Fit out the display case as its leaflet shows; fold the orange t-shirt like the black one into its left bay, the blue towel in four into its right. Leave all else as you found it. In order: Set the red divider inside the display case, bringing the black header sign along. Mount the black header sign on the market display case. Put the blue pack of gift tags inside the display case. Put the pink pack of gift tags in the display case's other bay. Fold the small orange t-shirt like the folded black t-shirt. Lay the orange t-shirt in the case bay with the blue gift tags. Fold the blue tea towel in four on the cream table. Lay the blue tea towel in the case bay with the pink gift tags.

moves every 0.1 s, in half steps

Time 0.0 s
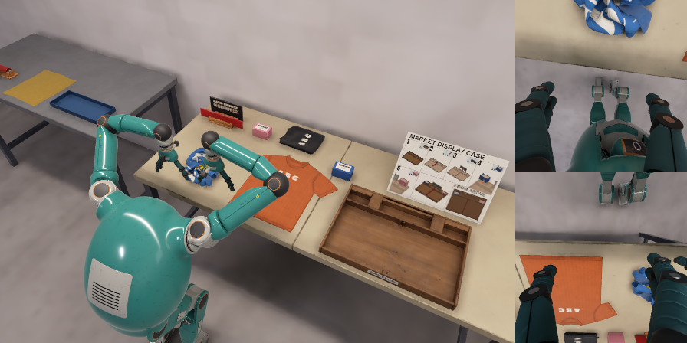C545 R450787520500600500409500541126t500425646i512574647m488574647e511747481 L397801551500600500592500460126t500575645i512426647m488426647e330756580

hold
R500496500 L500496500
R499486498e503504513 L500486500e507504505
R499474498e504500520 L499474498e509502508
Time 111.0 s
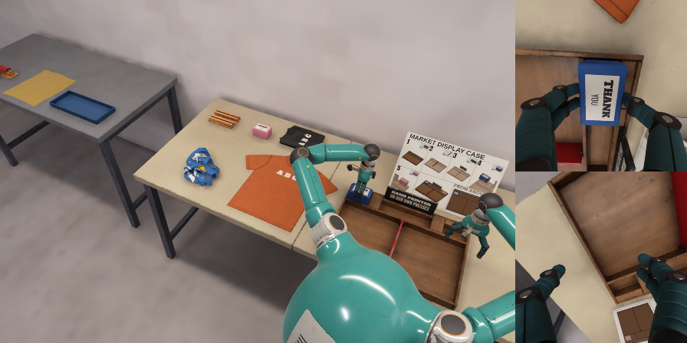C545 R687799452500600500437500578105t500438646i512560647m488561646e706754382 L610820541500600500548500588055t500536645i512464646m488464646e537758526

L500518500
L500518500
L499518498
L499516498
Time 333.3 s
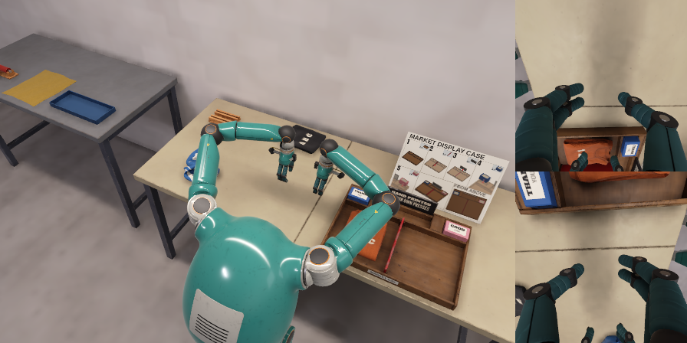C545 R561799528499600506452505412049t500466646i512533647m488533647e604755466 L524799549506600503549494587049t500534646i512467647m488468647e446742547

B501540500
B501541500
B501541500
B501541500
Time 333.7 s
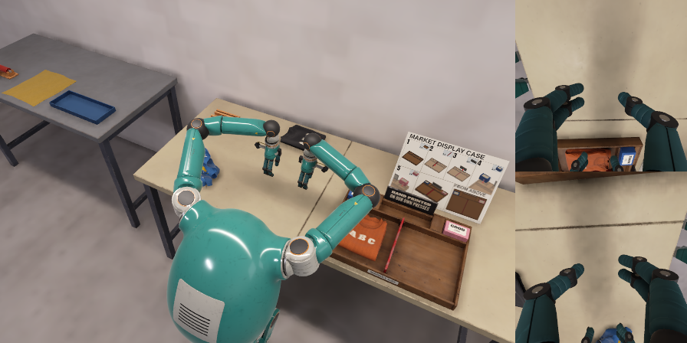C545 R546799537499600506452505412049t500466646i512533647m488533647e589755475 L508799558506600503549494587049t500534646i512467647m488468647e431742556

B501541499
B501541499
B501541500
B501541500
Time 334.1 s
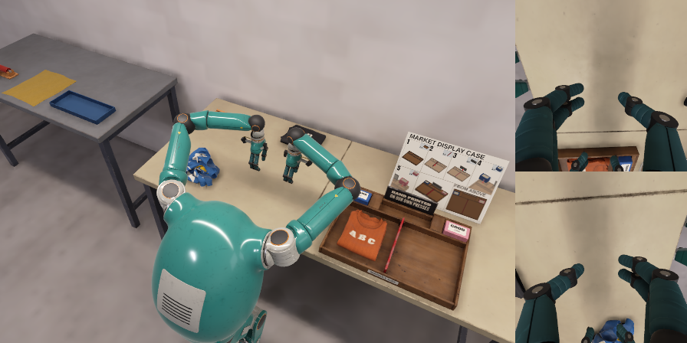C545 R530799546499600506452505413049t500466646i512533647m488533647e573755484 L493799567506600503549494587049t500534646i512467647m488468647e416742565

B501540500
B501540499
B501540499
B501539500
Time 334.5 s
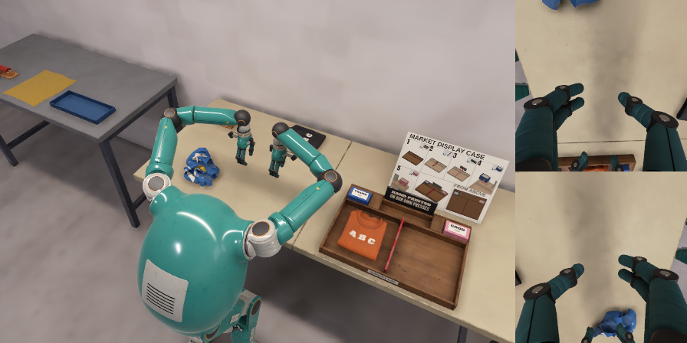C545 R515799555499600506452505413049t500466646i512533647m488533647e558755492 L478799576506600503549494587049t500534646i512467647m488468647e401742574

B501538500
B501538500
B501537500
B501536500
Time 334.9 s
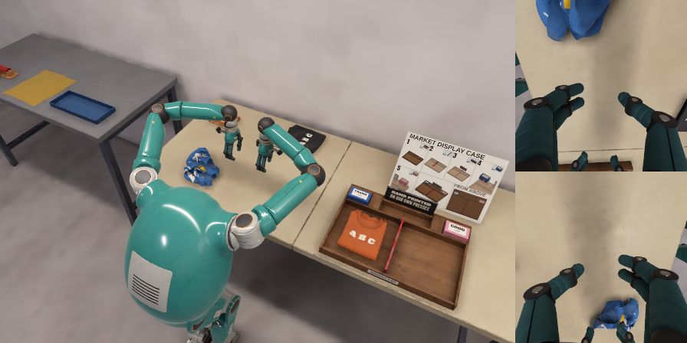C545 R503799562499600506452505413049t500466646i512533647m488533647e544755501 L466799583506600503549494587049t500534646i512467647m488468647e387742583

B501535499
B501535499
B501534500
B500532500
